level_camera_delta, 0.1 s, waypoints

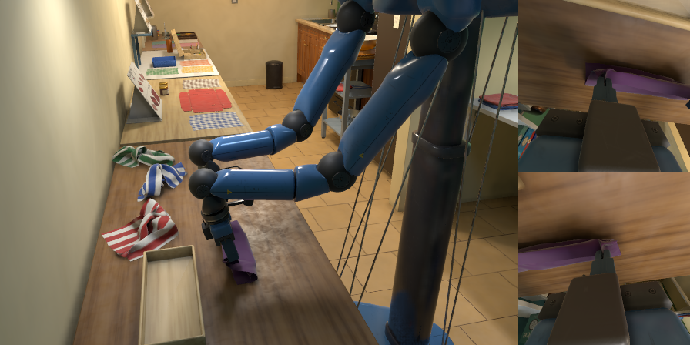R -113 674 1134, 25 97 5, -20 0 98, 2. L -82 674 938, 26 97 5, -20 0 98, 2. Base. Camera 1540, -1 42 91, 100 2 0

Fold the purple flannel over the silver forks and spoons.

R497502500500500498501 L497502499500500499501 B501500500
